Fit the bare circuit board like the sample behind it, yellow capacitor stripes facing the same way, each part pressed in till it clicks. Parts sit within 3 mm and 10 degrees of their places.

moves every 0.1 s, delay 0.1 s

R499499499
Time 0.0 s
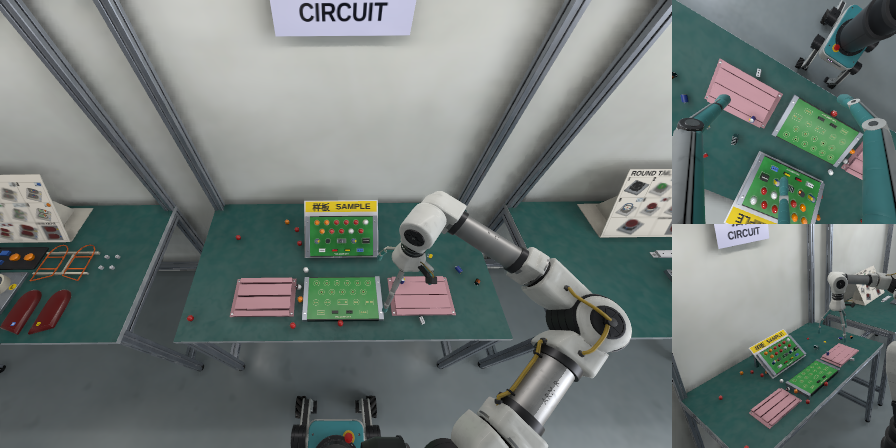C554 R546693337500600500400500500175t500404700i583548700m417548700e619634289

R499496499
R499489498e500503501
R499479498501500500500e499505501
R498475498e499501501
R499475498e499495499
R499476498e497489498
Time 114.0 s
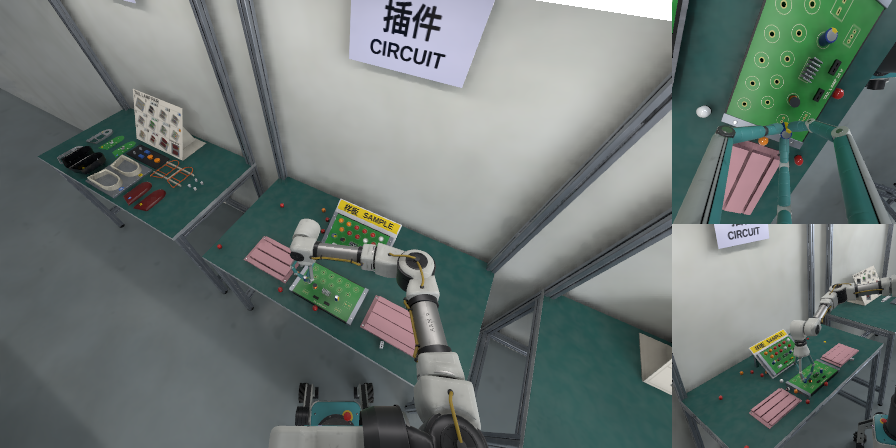C554 R468761373491599491445487418010t500492697i511507699m488508699e554672334

hold
R500504499500500501500
R500510500
R501513500499499501500
R500512501i456481475m545478474
R499509500
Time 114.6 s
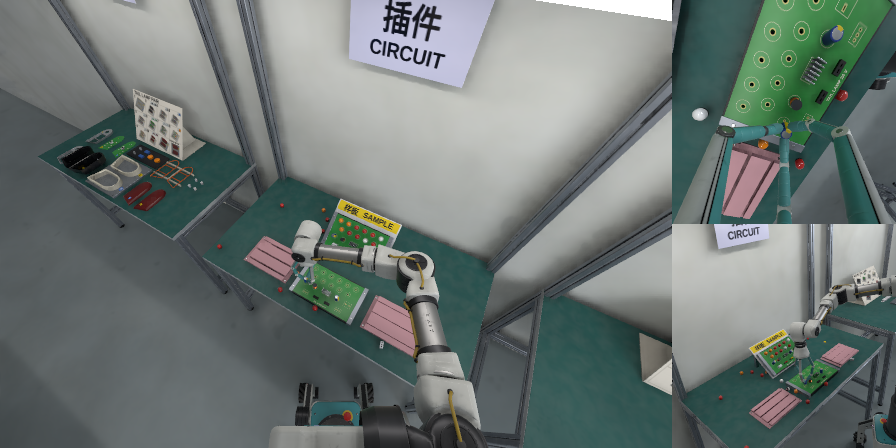C554 R468765373490599490445486417010t500492697i511507699m488508699e554674334

R499506499
R499504499t500525490m544479475
R499504499
R499505499
R499505498
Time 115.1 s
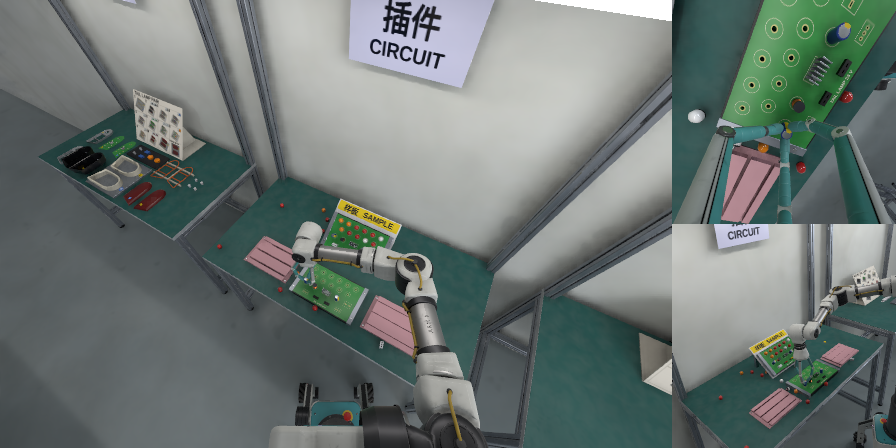C554 R468767373489599490446486417010t500493697i511507699m488508699e553675334

R499506498500500500500
R500507498
hold
hold
R499505498t499523490i456482475m544477474
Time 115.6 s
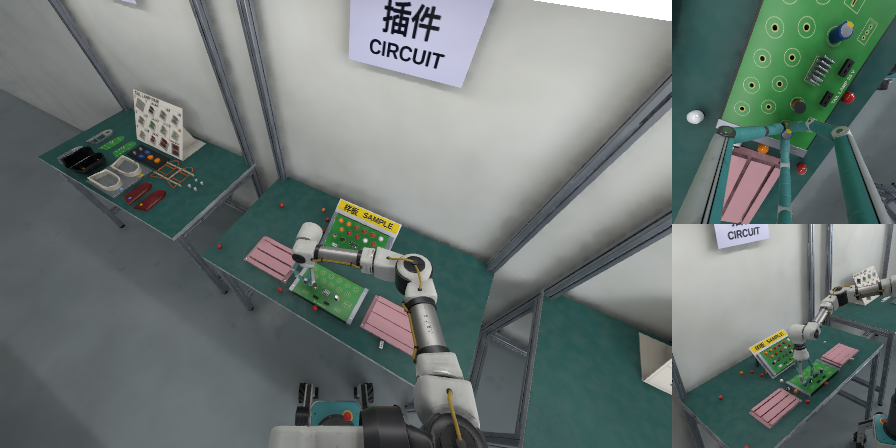C554 R468768374489599490446486417010t500493697i511507699m488509699e553676334

hold
hold
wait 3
R499506498t499523491
R499508498
R499510498
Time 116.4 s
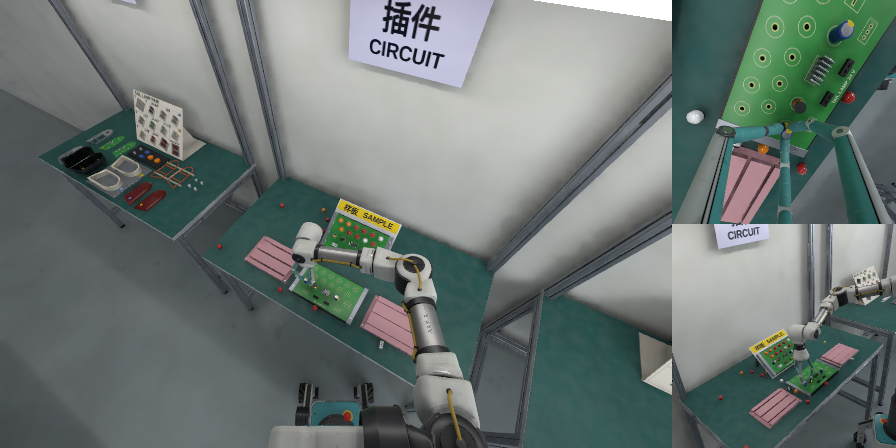C554 R468768374489599490446486417010t500493697i511507698m488509699e552676334

R500511498
R500510498
R500511498t499522492i455483476
Rt500529486i461476478m540475477
hold
hold
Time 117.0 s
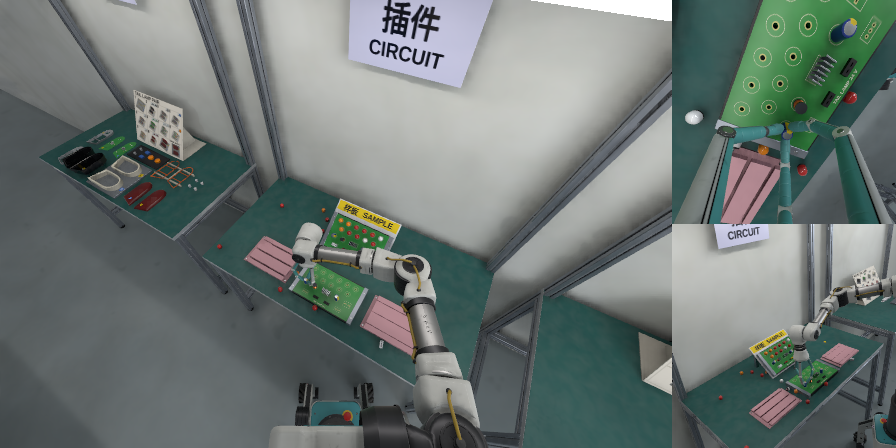C554 R468769375489599491446486417010t500494697i511507698m488509699e552677335

R500506497
R500503497
R500501497
R500499497t500521491i469482485m531480485
Rt500507497i489494496m511493496
Rt500500499i500501500m500501500
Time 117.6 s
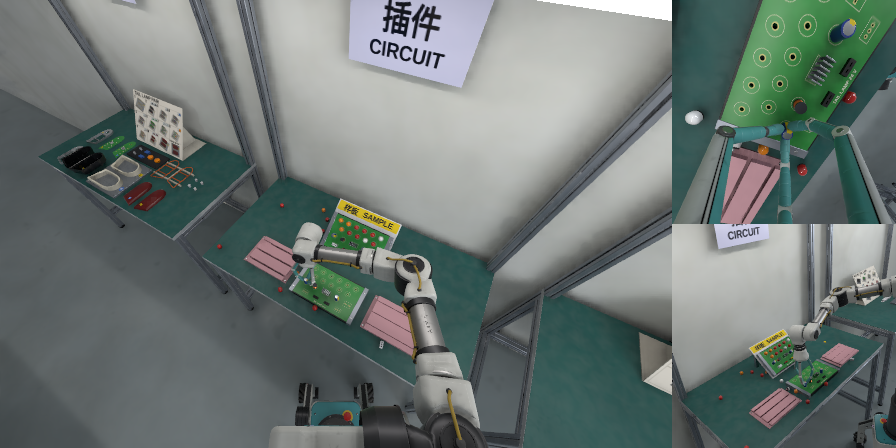C554 R468769374489599490446486417010t500494697i511506698m488509699e553677334

Rt500499500i501501500m499501500
Rt500499500i501501500m499501500
Rt500499500i502501500m499501500
Rt500497500i503502500m498502500
R499499499i502501500
hold
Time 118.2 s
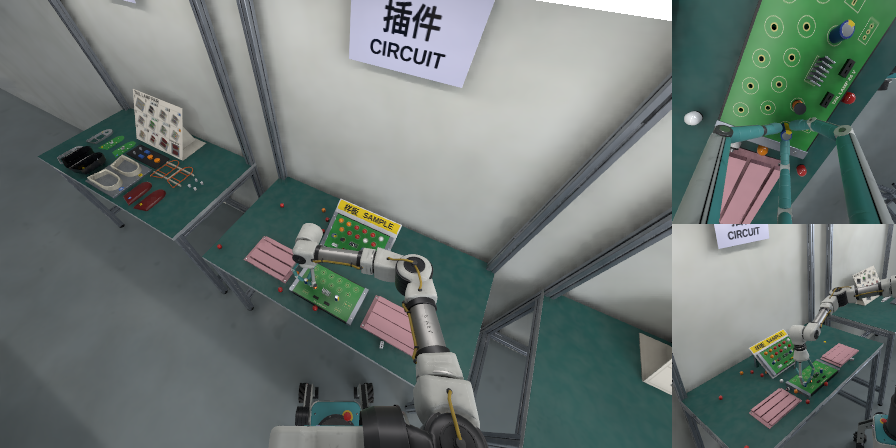C554 R468769373489599490446486417018t500490697i514508699m484511700e553677333

Rt500495501i501500500m500499500
Rt500494502m500498500
Rt500494502i501501501
Ri501501501
Rt500498501
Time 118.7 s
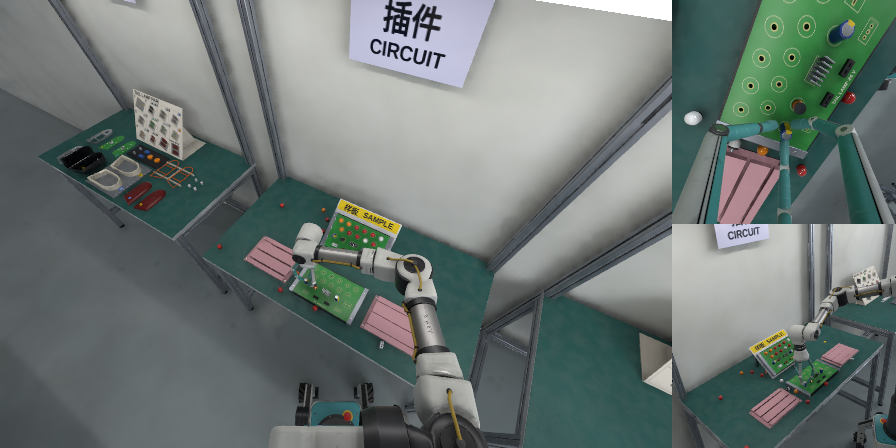C554 R468769373489599490446486417025t500482699i517510700m483510699e553677333

hold
Rt500499500
R499498499
R499495499e500495501
R499490499
R499484499
R501478499t500497500i503501500m497501500
R508472497t500496500i503502500
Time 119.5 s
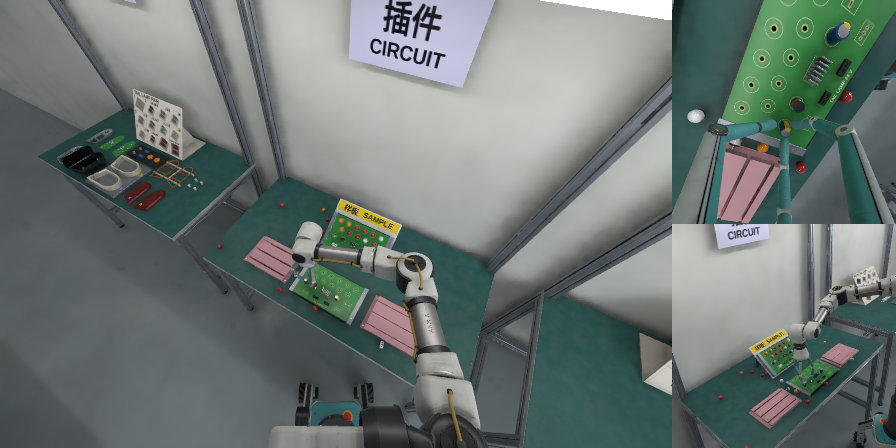C554 R468766373489599490446486417026t500480699i517510700m483510699e554674334

R519470496
R537474493501499499500
R552482491e551486494
R562489489502498498500e558489489
R564493489e557490486
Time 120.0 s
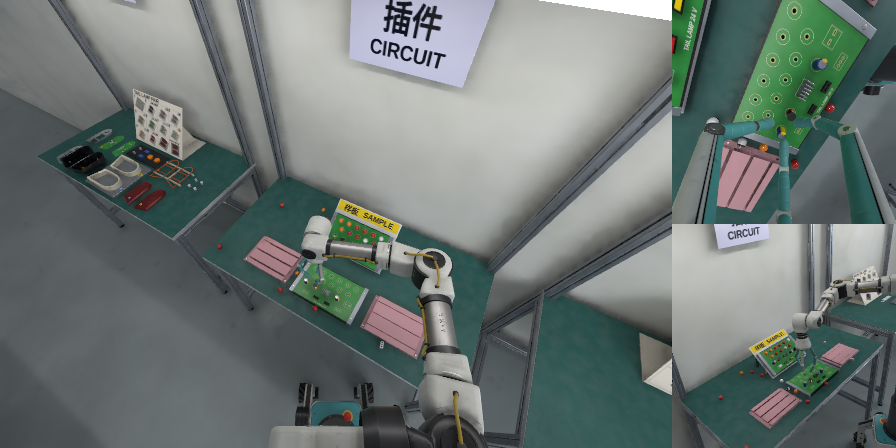C554 R480755371490599491446487417033t500476699i520512700m480511700e567668333

R564496489501498498500e556493482
R564497489501499498500e553494480
R564498489501499498500e552495477
R564499489501499498500e550497474
R564500489501498498500e549496471
